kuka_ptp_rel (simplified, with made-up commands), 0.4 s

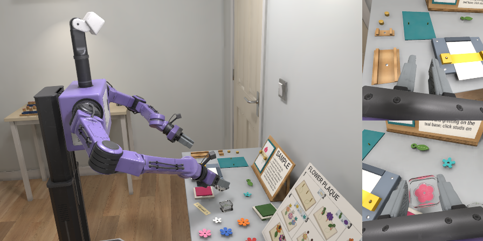R joints 61 74 93 103 47 16 24, 596 -316 65, 75 33 -58, 41 -91 0, 50. L joints 54 40 99 120 -11 75 48, 524 27 104, 76 -30 -57, -36 -93 0, 26. Torso joints 758. Base. Camera 289 -1480 750, 12 94 -32, 99 -14 -5

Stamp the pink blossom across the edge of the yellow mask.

R: PTP_REL {A1 4.97, A2 15.38, A3 -7.73, A4 15.07, A5 26.30, A6 -2.73, A7 -30.62}
R: GRIP(40.3)
L: PTP_REL {A1 -0.02, A2 0.02, A3 0.04, A4 -0.10, A5 0.11, A6 -0.14, A7 0.01}
